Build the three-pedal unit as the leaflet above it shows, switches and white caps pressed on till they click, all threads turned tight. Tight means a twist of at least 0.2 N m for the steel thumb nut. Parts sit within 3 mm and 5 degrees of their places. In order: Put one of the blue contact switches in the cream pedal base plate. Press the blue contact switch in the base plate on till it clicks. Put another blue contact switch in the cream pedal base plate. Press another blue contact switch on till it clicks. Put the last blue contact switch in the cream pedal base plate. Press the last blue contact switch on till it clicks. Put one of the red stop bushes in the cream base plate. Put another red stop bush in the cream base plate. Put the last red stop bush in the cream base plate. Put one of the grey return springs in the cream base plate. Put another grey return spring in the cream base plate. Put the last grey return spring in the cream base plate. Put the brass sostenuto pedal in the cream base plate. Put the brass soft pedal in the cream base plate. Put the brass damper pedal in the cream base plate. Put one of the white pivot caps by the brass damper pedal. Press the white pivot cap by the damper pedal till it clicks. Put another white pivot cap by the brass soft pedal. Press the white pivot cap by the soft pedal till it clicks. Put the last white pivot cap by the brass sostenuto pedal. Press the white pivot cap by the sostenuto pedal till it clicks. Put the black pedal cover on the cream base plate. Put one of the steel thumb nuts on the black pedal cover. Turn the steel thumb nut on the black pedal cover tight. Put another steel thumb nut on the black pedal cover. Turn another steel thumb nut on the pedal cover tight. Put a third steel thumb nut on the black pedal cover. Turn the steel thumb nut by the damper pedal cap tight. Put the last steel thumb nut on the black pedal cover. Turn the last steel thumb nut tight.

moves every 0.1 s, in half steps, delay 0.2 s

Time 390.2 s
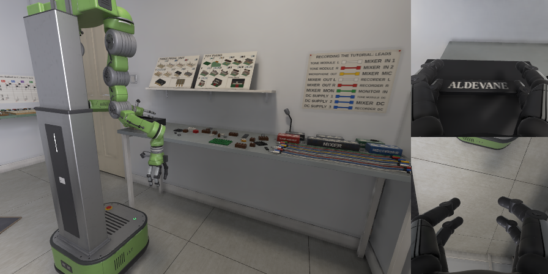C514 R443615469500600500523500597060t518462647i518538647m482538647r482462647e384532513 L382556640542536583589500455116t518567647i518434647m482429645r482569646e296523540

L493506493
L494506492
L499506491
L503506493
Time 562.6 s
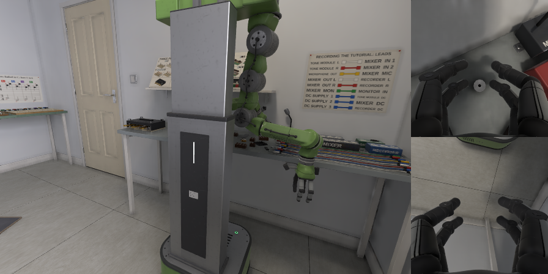C514 R610615442500600500523500597060t518462647i518538647m482538647r482462647e550535486 L611569596551577538560500420036t518526646i518474647m482474646r482526646e509519538

L496500501497464502500
L497506499495470503500
L497516499495476506500
L497528499493486507500
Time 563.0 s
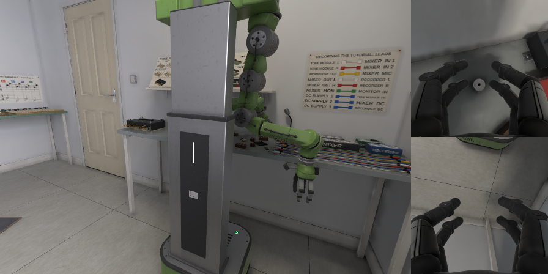C514 R610615442500600500523500597060t518462647i518538647m482538647r482462647e550535487 L610570596541578547576499435036t518526646i518474647m482474646r482526646e513518537

L497534499493496504500
L497530499
L497518499
L497508499
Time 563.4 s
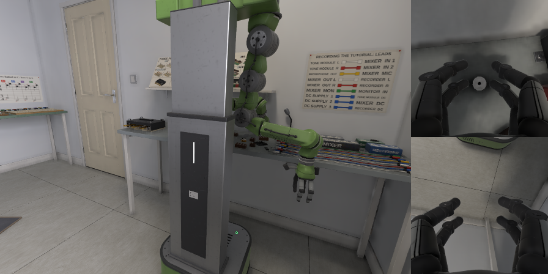C514 R610615442500600500523500597060t518462647i518538647m482538647r482462647e550535487 L610576596532582547583500444036t518526646i518474647m482474646r482526646e518516538

hold
hold
Lt500498500i500503500m500502500r500498500
Lt500496500i500505500m500505500r500496500
Lt500496500r500496500
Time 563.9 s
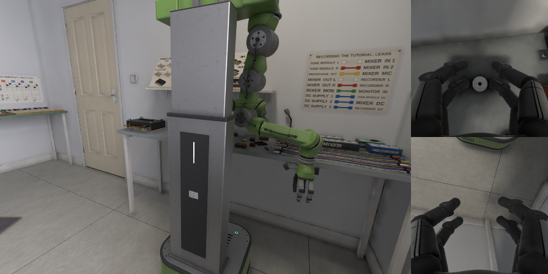C514 R610615442500600500523500597060t518462647i518538647m482538647r482462647e550535487 L610578596533582547582500443036t518526646i518474647m482474646r482526646e518516539

Lt500496500i500505500m500505500r500496500
Lt500496500i500505500m500505500r500496500
Lt500496500r500496500
Lt500498499i500503499m500504499r500496499
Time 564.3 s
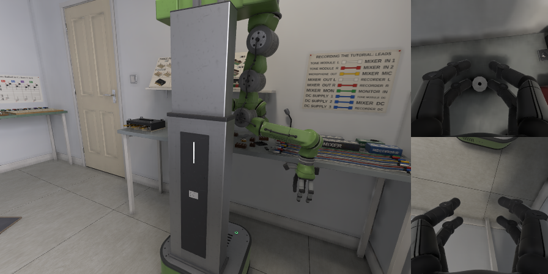C514 R610615442500600500523500597060t518462647i518538647m482538647r482462647e550535487 L610578596533582547582500443025t518521646i518479646m482479646r482522646e518516539

Lt500493498i500511496m500512496r500488496
Lt500488495i500519491m500521491r500479491
L497488499t500485493i500522489m500526488r500474488
L497476499t500492496i500513494m500523490r500477490
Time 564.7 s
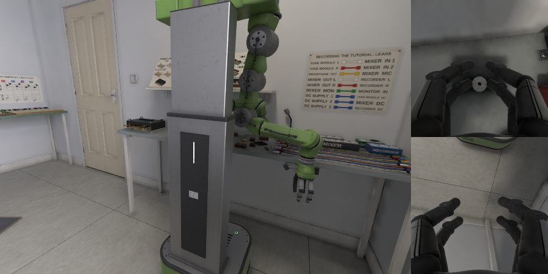C514 R610615442500600500523500597060t518462647i518538647m482538647r482462647e550535487 L610578596533582547582500443011t518515645i518487644m482481646r482520646e518516539

L498464497505500497500t500509504i500486507m500501501r500498501
L498456497508500494500
L496460498510500493500r500498502
L496470498508500494500r500496501
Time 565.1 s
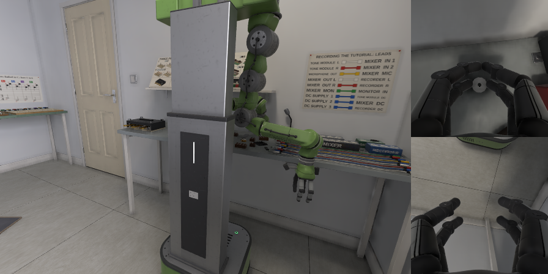C514 R610615442500600500523500597060t518462647i518538647m482538647r482462647e550535487 L610573596534580549582500443004t518512644i518492643m482481647r482520646e517516538

L496486498505500497500m500504499
Lr500495499
Lm500505499r500495498
hold
